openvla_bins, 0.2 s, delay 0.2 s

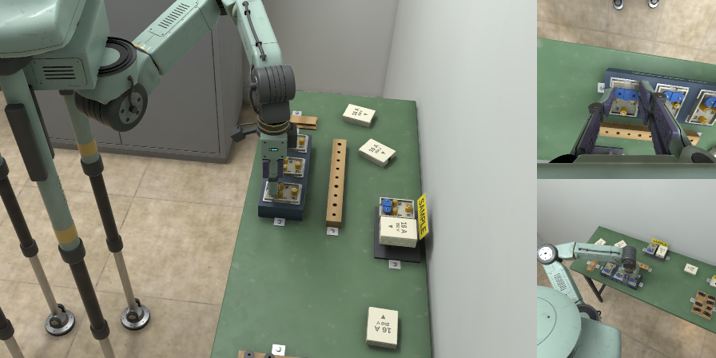R 10 0 1314, 0 72 70, 0 -70 72, 40. Base. Camera 993, 1 -72 -70

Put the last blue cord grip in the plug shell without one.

128 131 131 128 127 127 78 128 128 128
